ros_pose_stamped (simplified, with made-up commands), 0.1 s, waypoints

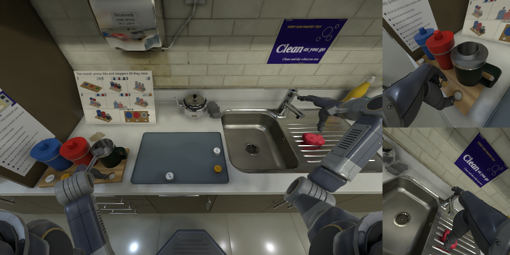R 540 -484 223, 21 0 -98, 98 1 21, 96, tips -12 -11 117, 26 138 102, 4 140 113, -16 134 108, -36 121 88. L 364 381 66, 31 -13 -94, -38 -93 0, 28, tips 15 -17 124, 15 -77 125, 6 -43 74, -10 -40 66, -22 -39 60. Base. Head 0 49. Camera 111 -1 650, 66 0 -75, 0 -100 0
right_pose: {position: {x: 0.5395, y: -0.4842, z: 0.2229}, orientation: {x: 0.699, y: 0.708, z: 0.074, w: 0.073}}
right_gripper: {position: 0.0960}
right_thumb: {thumb_x: -0.0118, thumb_y: -0.0112, thumb_z: 0.1172}
right_index: {index_x: 0.0256, index_y: 0.1383, index_z: 0.1023}
right_middle: {middle_x: 0.0044, middle_y: 0.1396, middle_z: 0.1134}
right_ring: {ring_x: -0.0157, ring_y: 0.1338, ring_z: 0.1082}
right_little: {little_x: -0.0363, little_y: 0.1210, little_z: 0.0884}
left_pose: {position: {x: 0.3642, y: 0.3809, z: 0.0664}, orientation: {x: 0.967, y: -0.189, z: 0.168, w: 0.032}}
left_gripper: {position: 0.0284}
left_thumb: {thumb_x: 0.0148, thumb_y: -0.0168, thumb_z: 0.1239}
left_index: {index_x: 0.0150, index_y: -0.0773, index_z: 0.1253}
left_middle: {middle_x: 0.0063, middle_y: -0.0432, middle_z: 0.0738}
left_ring: {ring_x: -0.0098, ring_y: -0.0402, ring_z: 0.0661}
left_little: {little_x: -0.0217, little_y: -0.0390, little_z: 0.0598}
base: {forward: 0.0000, left: 0.0000, turn_left: 0.000}
head: {pan: 0.000, tilt: 0.851}

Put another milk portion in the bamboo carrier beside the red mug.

right_pose: {position: {x: 0.5397, y: -0.4844, z: 0.2228}, orientation: {x: 0.697, y: 0.710, z: 0.072, w: 0.072}}
right_gripper: {position: 0.0953}
right_index: {index_x: 0.0254, index_y: 0.1391, index_z: 0.1018}
right_middle: {middle_x: 0.0027, middle_y: 0.1394, middle_z: 0.1136}
right_ring: {ring_x: -0.0153, ring_y: 0.1331, ring_z: 0.1080}
right_little: {little_x: -0.0362, little_y: 0.1210, little_z: 0.0885}
left_pose: {position: {x: 0.3633, y: 0.3243, z: 0.0665}, orientation: {x: 0.965, y: -0.195, z: 0.169, w: 0.036}}
left_gripper: {position: 0.0276}
left_thumb: {thumb_x: 0.0149, thumb_y: -0.0170, thumb_z: 0.1239}
left_middle: {middle_x: 0.0063, middle_y: -0.0433, middle_z: 0.0723}
left_ring: {ring_x: -0.0098, ring_y: -0.0403, ring_z: 0.0656}
left_little: {little_x: -0.0215, little_y: -0.0390, little_z: 0.0599}
base: {forward: 0.0000, left: 0.0002, turn_left: 0.000}
head: {pan: 0.001, tilt: 0.846}
